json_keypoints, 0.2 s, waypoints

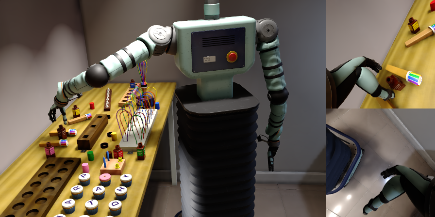R 55 -335 555, -67 24 -70, 64 -27 -71, 81, tips 13 -10 103, 18 89 104, 3 90 105. L 164 717 919, 0 0 -100, -67 -74 0, 63, tips 12 -1 104, 17 -77 105, 4 -77 105. Base. Camera -1483 450 1588, 92 -13 -37, -17 -98 -6
{"right": {"points": [135.6, -363.9, 638.8, 22.5, -320.8, 590.9, 87.2, -348.4, 519.0], "thumb": [12.6, -10.4, 103.3], "index": [17.8, 89.0, 104.3], "middle": [3.4, 89.7, 105.3]}, "left": {"points": [164.0, 716.7, 1038.8, 136.4, 685.7, 918.8, 192.0, 747.5, 918.8], "thumb": [12.4, -1.3, 104.4], "index": [17.4, -76.9, 105.0], "middle": [3.9, -77.1, 104.9]}, "base": [0.0, 0.0, 0.000]}

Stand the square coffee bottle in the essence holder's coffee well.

{"right": {"points": [135.8, -364.0, 638.6, 22.7, -320.9, 590.9, 87.2, -348.5, 518.9], "thumb": [12.6, -10.3, 103.3], "middle": [3.4, 89.6, 105.3]}, "left": {"points": [168.0, 716.5, 1015.1, 148.2, 688.6, 895.1, 188.5, 744.0, 895.1], "thumb": [12.4, -10.3, 104.4], "index": [17.4, -66.9, 105.0], "middle": [3.8, -68.1, 104.9]}}
